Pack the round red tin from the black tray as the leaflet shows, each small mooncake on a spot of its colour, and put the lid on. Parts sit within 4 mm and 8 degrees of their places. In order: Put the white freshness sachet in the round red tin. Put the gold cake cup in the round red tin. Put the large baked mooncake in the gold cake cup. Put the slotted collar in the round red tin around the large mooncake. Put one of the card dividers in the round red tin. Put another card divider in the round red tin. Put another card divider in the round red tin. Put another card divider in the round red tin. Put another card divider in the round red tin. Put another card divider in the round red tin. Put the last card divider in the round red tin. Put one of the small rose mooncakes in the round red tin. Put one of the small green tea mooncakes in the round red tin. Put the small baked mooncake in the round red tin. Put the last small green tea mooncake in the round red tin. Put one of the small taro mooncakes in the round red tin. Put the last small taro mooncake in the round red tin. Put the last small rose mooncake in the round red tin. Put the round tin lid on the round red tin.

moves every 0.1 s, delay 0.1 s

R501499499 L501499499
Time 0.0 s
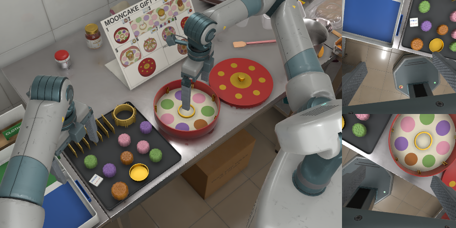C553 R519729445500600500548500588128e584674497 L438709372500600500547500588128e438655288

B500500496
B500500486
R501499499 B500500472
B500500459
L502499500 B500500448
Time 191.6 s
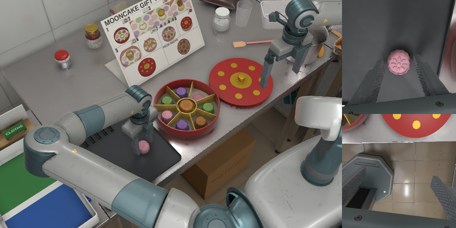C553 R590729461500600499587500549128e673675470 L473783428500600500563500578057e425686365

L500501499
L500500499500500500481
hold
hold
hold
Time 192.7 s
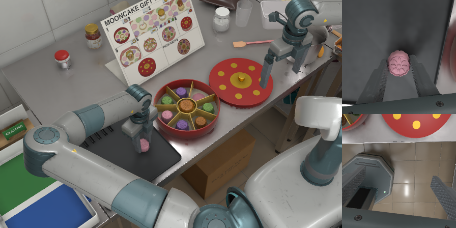C553 R590729461500600499587500549128e673675470 L473780429500600500562500578041e425685364

L518448519e513471517
L528455530e522475532
L538469540e530483545
L544480547e536491552
L547490551e540496554
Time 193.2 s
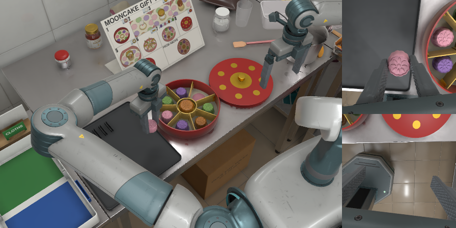C553 R590729461500600500587500549128e673675470 L482763439500600499563501578041e431675372

L549494552
L549497552
L549499552
L549499552
L549499552
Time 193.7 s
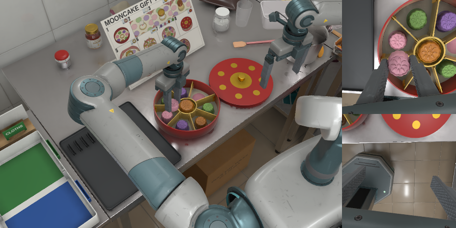C553 R590729461500600499587500549128e673675470 L504761463500600499563501578041e453676398

L548499552502499500500
L546500550
L541503545e555512533
L535508538e550513527
L526515528
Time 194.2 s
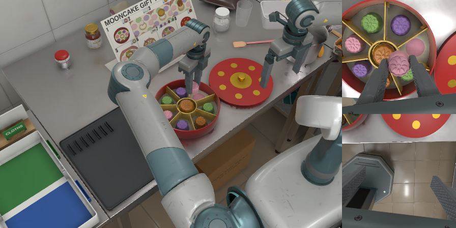C553 R590729461500600499587500549128e673675470 L521762481500600499562501579041e471679411

L517521519
L508522510
L503520504
L501512501
hold
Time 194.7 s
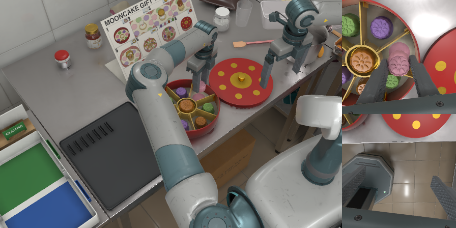C553 R590729461500600499587500549128e673674470 L527770488500600500562500579041e482685417

hold
L500500498
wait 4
L499498498
hold
hold
L499499498
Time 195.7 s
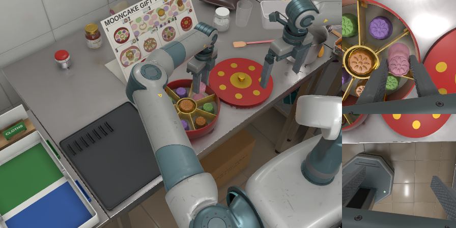C553 R590729461500600499587500549128e673674470 L527771488500600500562500579041e482686417

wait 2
L500506498
L500513498
L500521498500501499500
L499524499
L499524499
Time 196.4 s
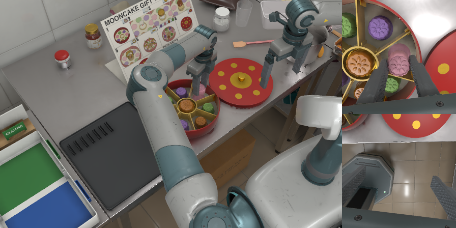C553 R590729461500600499587500549128e673674470 L527775488500600500562500578041e482689417

L500522498
L500517498
L500513498
hold
hold
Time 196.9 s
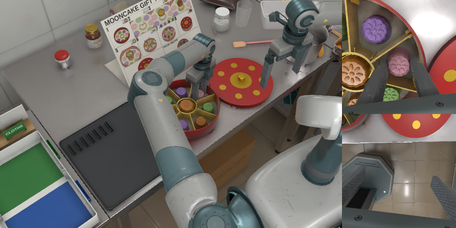C553 R590729461500600499587500549128e673674470 L527784488501600500563500578041e483695417

L499500499
hold
hold
L500500499500500500510
hold
hold
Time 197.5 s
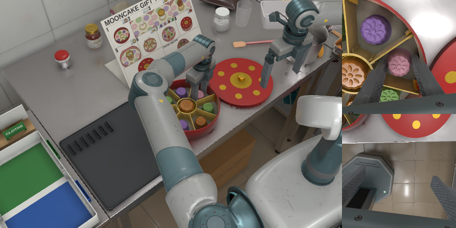C553 R590729461500600499587500549128e673674470 L527785488501600500562500578051e483695417

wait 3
L499498498
R499499500500500500481 L499496498
R497502505 L499487498
R494506513500500500463 L500474499
R488512527 L499457499
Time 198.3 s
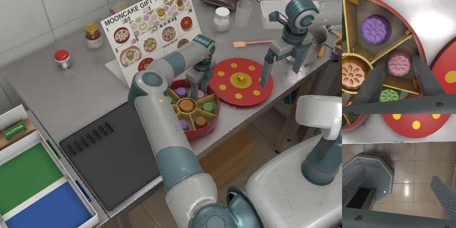C553 R590729462500600499587500549128e673675470 L527784488501600500563500578051e483694417

R483518540501500500460 L498443497
R480525550501500500465e482512510 L490439490
R478532555501500500466 L481442482
R478537556 L467452471e463467478
R478541555 L456464462e453472471
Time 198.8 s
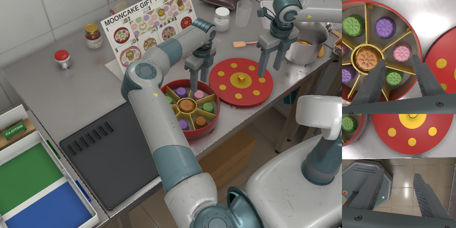C553 R584737478500600499587500549054e667679473 L524764486501600500562499578051e478682414

R479544553 L448478456500500500500e447480466
R479546551 L444489452e444486460
R481549548 L443495451e445494458
R483552543 L442498450e447496455
R487551533 L442500450
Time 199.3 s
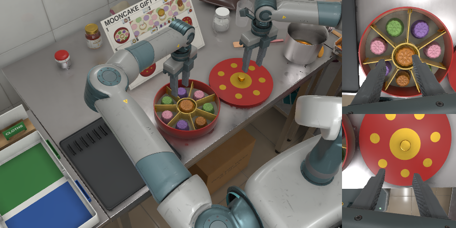C553 R575755500500600498587501549054e657687478 L504754470500600501562499578051e456672399

R491546523 L442500450
R495536513 L443500450499500501500
R498526505 L443500450
R499515501 L443500451e462502445
L445500452e467502447
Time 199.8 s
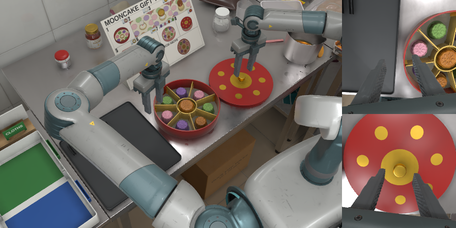C553 R571773509500600499587500549054e651695480 L481754450500600501563499578051e436672378

L450500457e472502450
L458499463
L469499473
L479499481
L488500489
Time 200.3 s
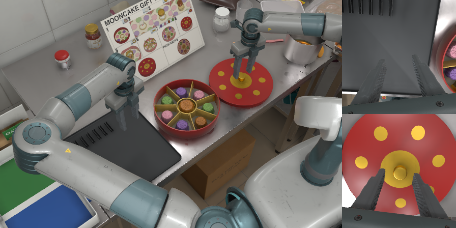C553 R571775509500600500587500549054e651697480 L462754434500600501563499578051e424673358

hold
hold
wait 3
L501499499
R501498498 L502499500
hold
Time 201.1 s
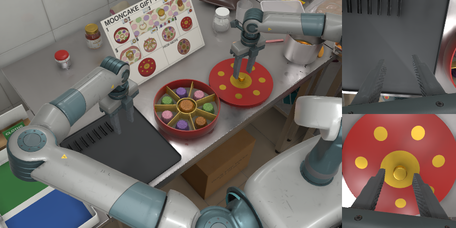C553 R571775509500600500587500549054e651697480 L459755432500600500562500578051e423673355

hold
hold
L500499499
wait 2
R501505500
R501512501
R501518501
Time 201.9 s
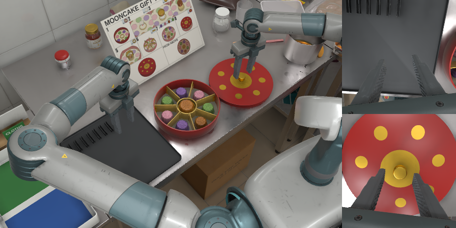C553 R571775509500600500587500549054e651697480 L459755432500600500562500578051e423673356

R501520500
R501517500
R501513499
R500508499501500500500
hold
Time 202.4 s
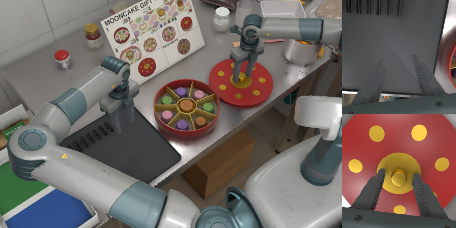C553 R572782510500600500587500549054e650700480 L459755432500600500562500578051e423673356

hold
R500499499500500500460
R500499499500500500460
R501499499500500500464
hold
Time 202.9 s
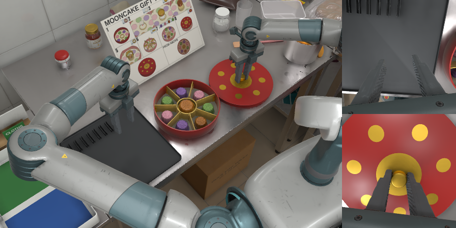C553 R572783510500600500587500549029e650701480 L459755432500600500562500578051e423673355

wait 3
R500487499
R500475499
R500457499
R499446499
R496444496
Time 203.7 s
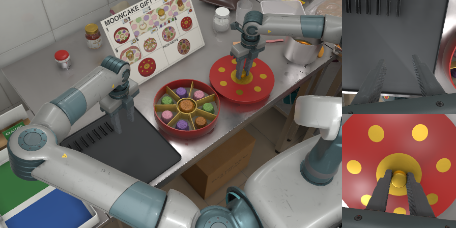C553 R572775510500600500587500549029e651698480 L459755432500600500562500578051e423673356

R490452492e490476502
R478466484
R465478476
R453488467
R445493462
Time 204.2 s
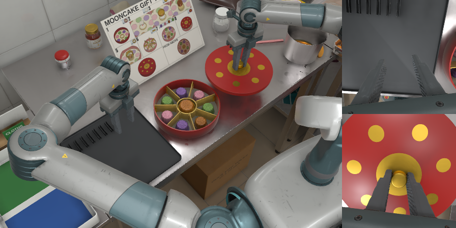C553 R564760505500600500587500549029e647690481 L459755432500600500562500578051e423673355

R441497459
R440498458e444499504
R440499457500500501500e442499502
R440498458e440497499
R440499458
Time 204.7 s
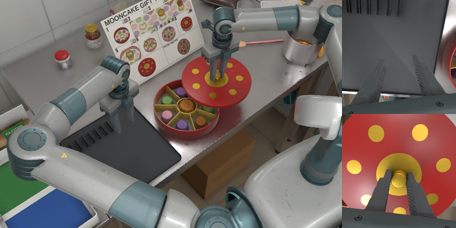C553 R540759489501600500587499549029e627689483 L459755432500600500562500578051e423673356

R442499459
R448499463
R456500469
R468506476
R478511484
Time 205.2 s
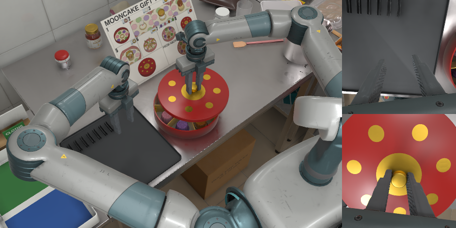C553 R518760474500600500587499549029e604688481 L459755432500600500562500578051e423673355

R488515491
R495516495
R499511498
hold
hold
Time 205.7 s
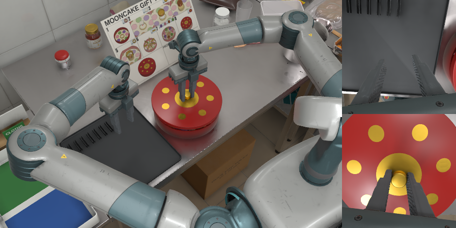C553 R513765471500600500587500549029e598692479 L459755432500600500562500578051e423673355

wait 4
R502499500
hold
hold
R502498500
hold
hold
hold
R501500499
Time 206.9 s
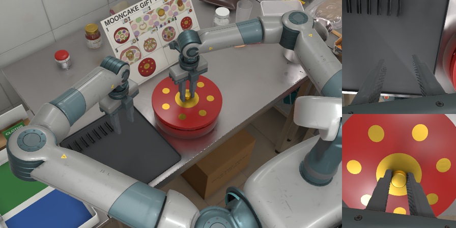C553 R514766471500600500587500549029e598692479 L459755432500600500562500578051e423673355

R501502499
R501504499
R502505499
R502506499
R502506499
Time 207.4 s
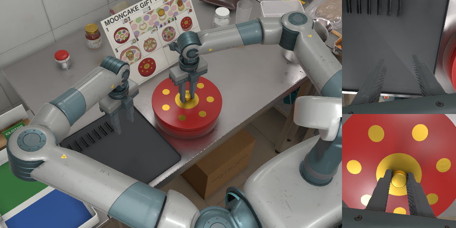C553 R514768471500600500587500549029e598693479 L459755432500600500562500578051e423673355

R501506499
R501506499
R501506499
R501506499
R501506499
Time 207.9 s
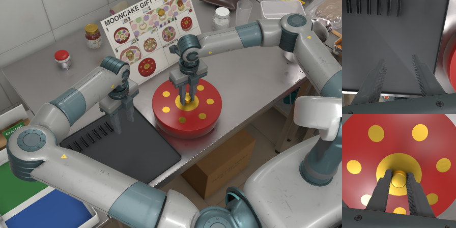C553 R514771471500600500587500549029e598695479 L459755432500600500562500578051e423673355

R501506499
R501505500
R501502500
hold
hold
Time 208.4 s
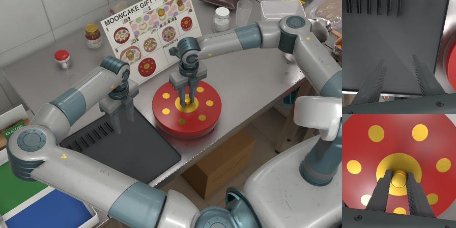C553 R514773471500600500587500549029e598696479 L459755432500600500562500578051e423673355

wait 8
R501499499500500500527
hold
hold
hold
hold
R502494500
R502486500
